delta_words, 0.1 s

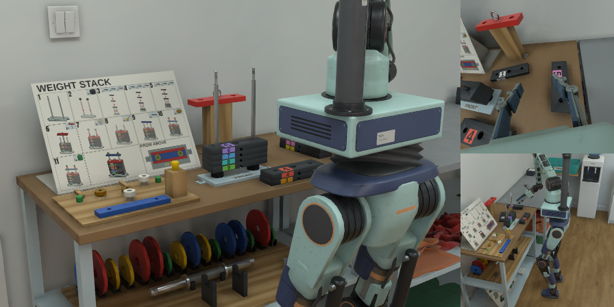R 228 403 1753, -65 60 47, 59 0 81, 75. Base. Camera 502, 0 27 96, 100 0 0

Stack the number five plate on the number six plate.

R right 20 down 9 away 24 cw 10 B500500500
